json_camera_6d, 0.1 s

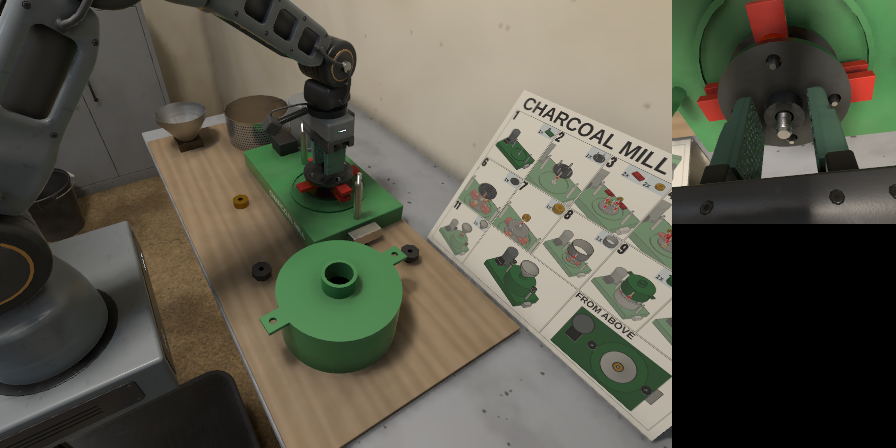R -15 -119 730, 0 74 67, -52 -58 63, 35. Base. Camera 521, 1 -74 -67
{"arm": {"position": [-0.015, -0.119, 0.730], "rotation": [-0.854, 0.347, -0.387, -0.520, -0.577, 0.630], "gripper": 0.035}, "base": [0.000, 0.000, 0.000]}

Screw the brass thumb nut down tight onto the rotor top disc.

{"arm": {"position": [-0.029, -0.136, 0.715], "rotation": [-0.787, 0.413, -0.458, -0.617, -0.532, 0.580], "gripper": 0.035}, "base": [0.000, 0.000, 0.000]}
